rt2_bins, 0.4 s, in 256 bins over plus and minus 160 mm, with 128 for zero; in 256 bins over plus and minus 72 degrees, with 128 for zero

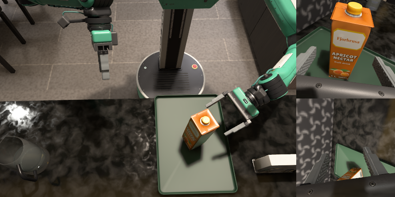R 587 -323 356, 61 -1 -79, -76 -29 -58, 65. L 675 54 174, 38 -83 -41, -91 -41 0, 108. Camera 943 -196 867, -46 0 -89, 2 100 -1

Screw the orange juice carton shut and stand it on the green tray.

0 128 128 128 128 128 128 104 119 148 144 149 137 130 5
